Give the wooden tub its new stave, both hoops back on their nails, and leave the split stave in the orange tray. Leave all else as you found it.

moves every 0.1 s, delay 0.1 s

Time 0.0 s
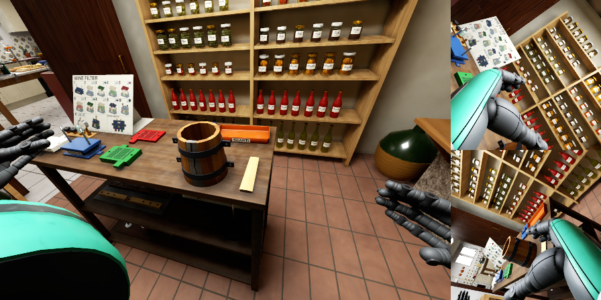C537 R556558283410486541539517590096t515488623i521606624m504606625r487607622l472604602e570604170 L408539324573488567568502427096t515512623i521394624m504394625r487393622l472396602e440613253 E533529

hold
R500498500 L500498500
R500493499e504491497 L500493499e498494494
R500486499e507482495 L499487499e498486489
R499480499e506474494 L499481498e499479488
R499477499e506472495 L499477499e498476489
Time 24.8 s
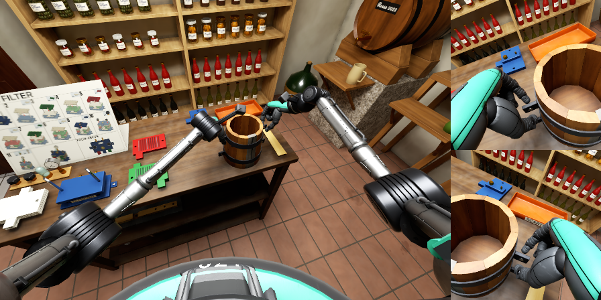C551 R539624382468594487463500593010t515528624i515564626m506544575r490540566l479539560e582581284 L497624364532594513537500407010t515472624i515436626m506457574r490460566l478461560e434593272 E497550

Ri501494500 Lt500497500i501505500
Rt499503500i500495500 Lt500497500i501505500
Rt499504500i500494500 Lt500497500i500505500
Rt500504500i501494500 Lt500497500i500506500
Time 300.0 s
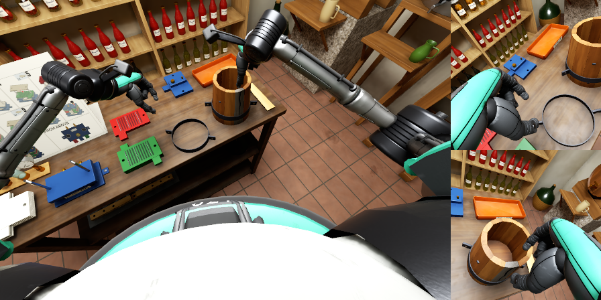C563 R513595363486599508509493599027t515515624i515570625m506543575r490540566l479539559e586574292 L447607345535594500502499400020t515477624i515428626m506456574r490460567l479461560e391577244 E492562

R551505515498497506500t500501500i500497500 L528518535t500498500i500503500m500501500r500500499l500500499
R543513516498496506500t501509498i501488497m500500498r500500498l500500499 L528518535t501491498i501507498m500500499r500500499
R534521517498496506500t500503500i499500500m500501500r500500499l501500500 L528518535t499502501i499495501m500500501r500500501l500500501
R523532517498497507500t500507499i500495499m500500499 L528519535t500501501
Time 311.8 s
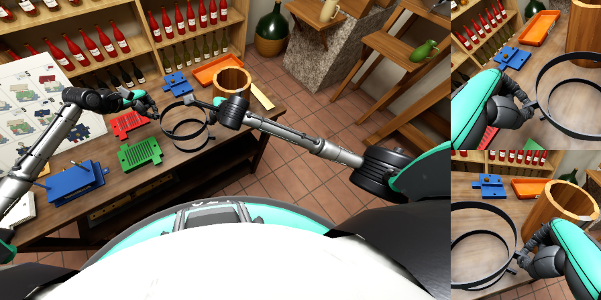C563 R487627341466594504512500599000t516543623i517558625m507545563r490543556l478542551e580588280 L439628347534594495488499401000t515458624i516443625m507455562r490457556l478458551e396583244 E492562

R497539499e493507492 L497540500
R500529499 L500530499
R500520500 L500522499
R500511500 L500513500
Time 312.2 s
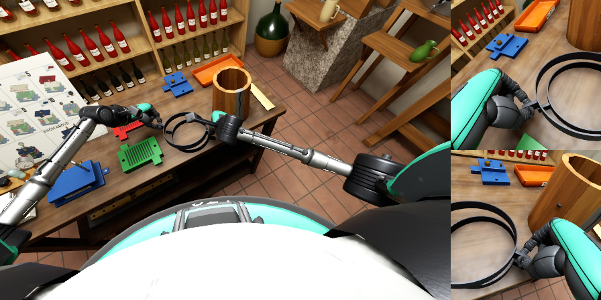C563 R486642342466594504513500599000t516543623i517558625m507545563r490543556l478542551e577591277 L438643347534594495487499401000t515458624i516443625m507455562r490457556l478458551e400586244 E492562

R500506500 L500508500
R500503500
hold
hold
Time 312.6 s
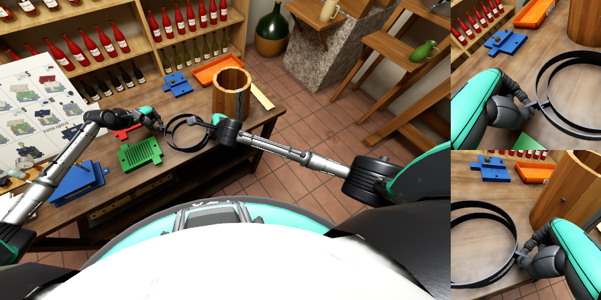C563 R486645342466594504513500599000t516543623i517558625m507545563r490543556l478542551e576592276 L438646348534594495487499401000t515458624i516443625m507455562r490457556l478458551e401587245 E492562

R500500500500501500500t502512495i501487495 Lt502489495i502513495
Rt501504499i500495499 L500500500500501500500t501496499i501504499
Rt500499500i500501500 Lt500501500i500499500
Lt500501500
Rt501499500i501502500 Lt500501500i500498500
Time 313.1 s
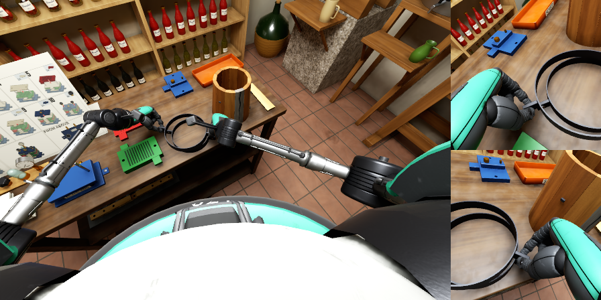C563 R486645342466594505514500599000t516541624i516559625m507545563r490543556l478542551e576592276 L438646348533594495486500401000t515460624i516441625m507455562r490457556l478458551e401587245 E492562

Rt500498500i500502500 Lt500502500i500498500
Rt500492500i500506500m500500502r500499501l500499501 Lt500508500i499494500m500500502r500501501l500501501
Rt499486500i499510500m500501504r500500503 Lt500513500i499490500r500501502
R500499500i499507500m500500505r500498506l501498505 Lt500512500i499493500m500501507r500502506l501502505
Ri499503500m499500506r500499504l501499504 Lm500503506r500501504l501501504
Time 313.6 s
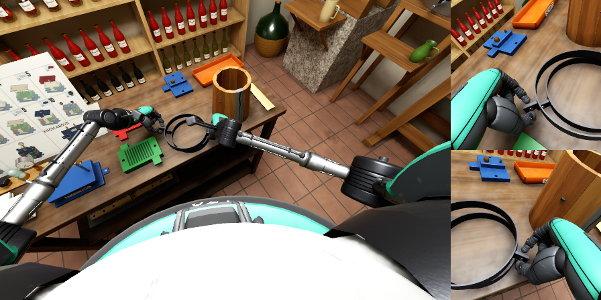C563 R486645342466594505514500599010t516531624i516567625m507546566r490543558l478541552e576592276 L438646348534594495486499401010t515469624i515433625m507455564r490458557l478459552e401587245 E492562

Rt500496500m499499505r500498506 Lm499501507r500503504
Rm500499503r500499505l500500505 Lm499500505r500501505l500500502
Rm500500502r500498503
R502495499m500500502r500500502l501499503 L500499500m500500502l500500502
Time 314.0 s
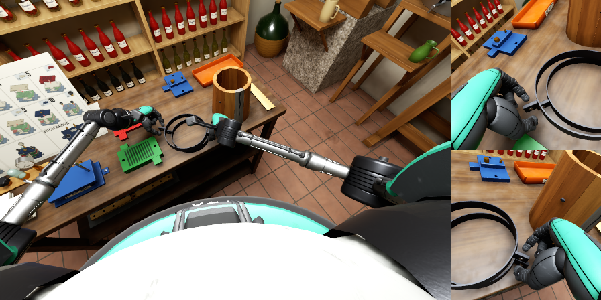C563 R486645342466594505514500599016t515526624i515569625m506544571r490540565l479539557e576592276 L438646348533594495486499401015t515474624i515431625m506457572r490460563l478460556e401587245 E492562

R504490499m500500502l500500501 L500498500m500500502r500500502l500500502
R507481499 L499495500r500500501
R509473499m500500501 L498493500l500500502
R511465498500498500500m500500501e517489506 L497491500
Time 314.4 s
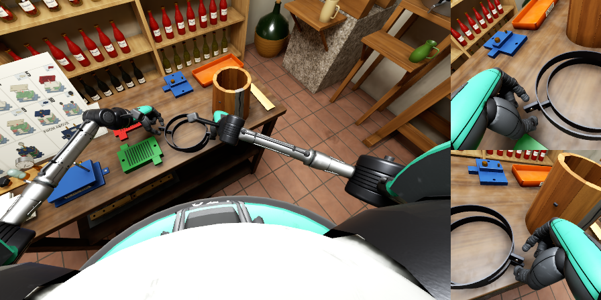C563 R488639341466594505514500599016t515525624i515569625m506544573r490540566l478539559e578591276 L438645348533594495487499401015t515474624i515431625m506457574r490460566l478461558e401587245 E492562

R511460497500496500500 L496489500l501500501
R510455496499493499500m500499501 L495487501
R508450495498491498500 L495486501
R508447496498489498500 L495485501
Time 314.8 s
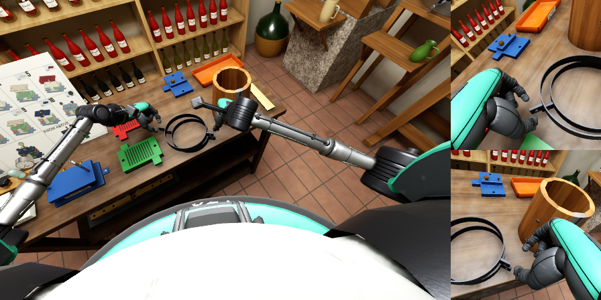C563 R492623340466594502507500600016t515525624i515569625m506544574r490540566l478539560e585586278 L436640348533594495486500401015t515474624i515431625m506457574r490460566l479460559e399585244 E492562

R509448497498488498500e514478516 L495484501
R511454502498488497500 L495483501
R514461510498488497500 L496483500
R518471520498488498500 L496482500
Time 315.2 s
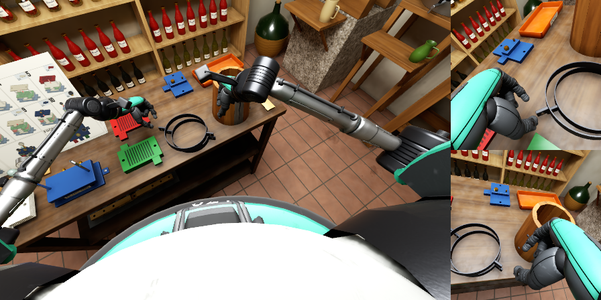C563 R496603339470595496491502600016t515525624i515569625m506543574r490540566l478539560e590578284 L434634348533594495487500401015t515474624i515431625m506457574r490460566l479460559e397584244 E492562

R522479528498488498500 L497479500
R525487536498488498500 L499478501
R528493542498488498500 L500477501
R529498544498489498500 L500480501
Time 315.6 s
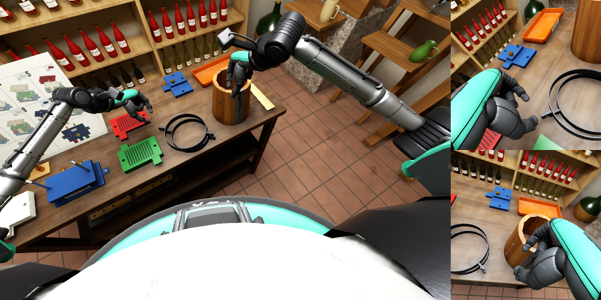C563 R505596351475596488475505597016t515525624i515569625m506543574r490540566l478539560e594571288 L433626348533594495486500401015t515474624i515431625m506457574r490460566l479460559e394581244 E492562

R527499542499490499500 L500483500
R520499532499492499500 L500489500
R514499520500495499500 L500493500
R506500509 L500497499
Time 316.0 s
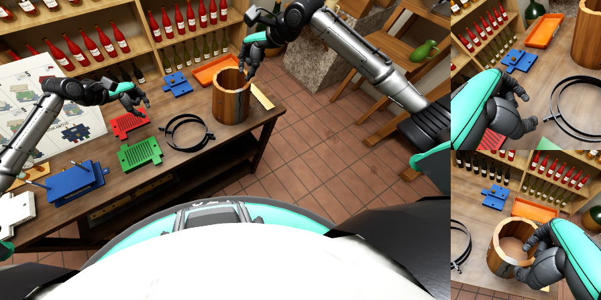C563 R515595365478596483462508592016t515525624i515569625m506543574r490540566l478539560e594566292 L433620348533594495486499401015t515474624i515431625m506457574r490460566l479460559e393580245 E492562

R502500503501499500500 L500498499
hold
R500500499500500500500
R500500499
hold
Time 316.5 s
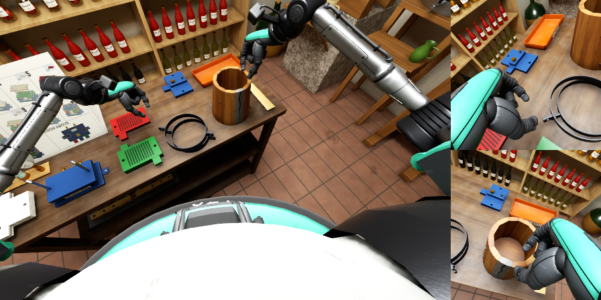C563 R516595367479596483461508592016t515525624i515569625m506543574r490540566l478539560e594566292 L433619348533594495486499401015t515474624i515431625m506457574r490460566l479460559e393579245 E492562

hold
R500500500 L500500501
hold
hold
R500500500
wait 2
R499507499t500496500i500504500
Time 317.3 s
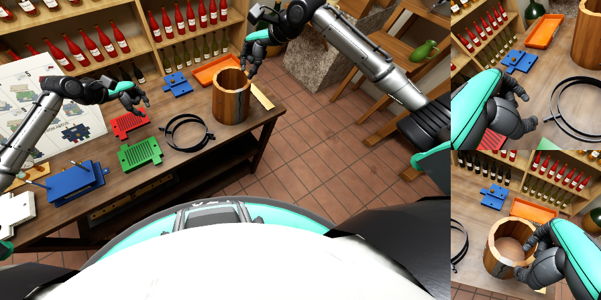C563 R516595367479596483461508592016t515525624i515569625m506543574r490540566l478539560e594566292 L433619348533594495486499401015t515474624i515431625m506457574r490460566l479460559e393579245 E492562

R496516498
R492530496
R489538495500501500500
R491537494
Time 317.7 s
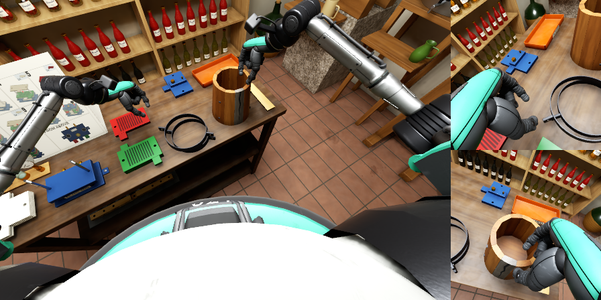C563 R515601366479596483461508592021t515522624i516572625m506543574r490540566l478539560e593568291 L433619348533594495486499401015t515474624i515431625m506457574r490460566l479460559e393579245 E492562

R494528496
R496518497
R497512497
R499505499
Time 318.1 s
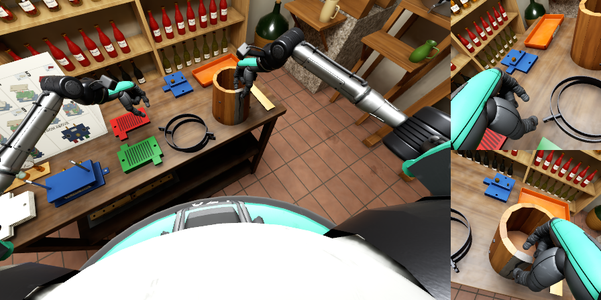C563 R512614365479596483462508592021t515521624i515572625m506543574r490540566l478539560e591572289 L433619348533594495486499401015t515474624i515431625m506457574r490460566l479460559e393579245 E492562

hold
R500500500
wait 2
Rt500504501i500495500
hold
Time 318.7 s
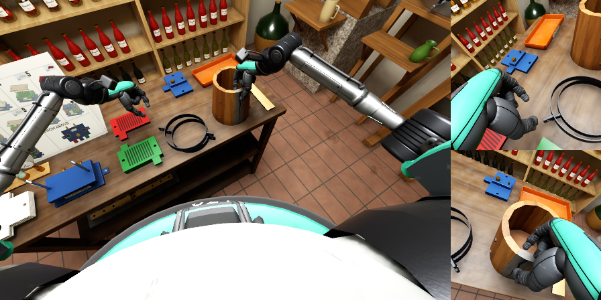C563 R511615364479596483462508592021t515521624i515572625m506543574r490540566l478539560e591573289 L433619348533594495486499401015t515474624i515431625m506457574r490460566l479460559e393579245 E492562

Rt500504500
Rt500506500i500495500
Rt500506500i500495500
Ri500495500
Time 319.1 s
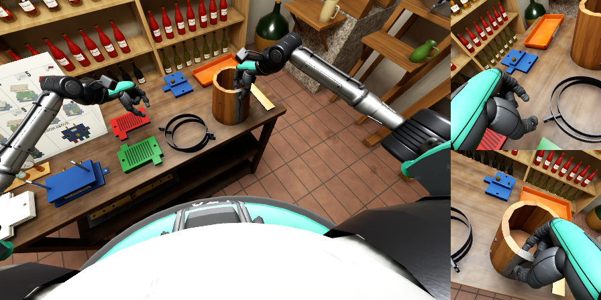C563 R511615364479596483462508592014t515526624i516567626m506543574r490540566l478539560e591573289 L433619348533594495486499401015t515474624i515431625m506457574r490460566l479460559e393579245 E492562

Rt500505500i500495500
Rt500505500i500495500
Rt499505500i500494500
Rt499505500i500494500
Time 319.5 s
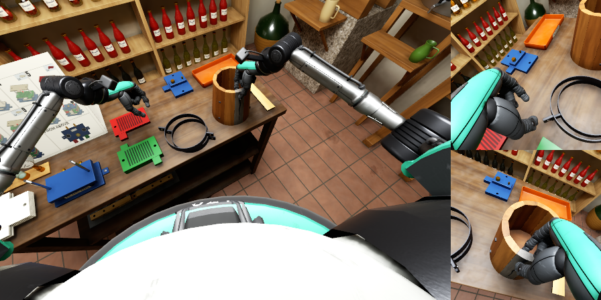C563 R511615364479596483462508592005t515533625i516561626m506543574r490540566l478539560e591573289 L433619348533594495486499401015t515474624i515431625m506457574r490460566l479460559e393579245 E492562

Rt500502499i500498499
Rt501508497i501492497m500500499r500500499l501500499
Rt502515494i503486494m500500497r500500497l501500497
Rt502518493i503483493
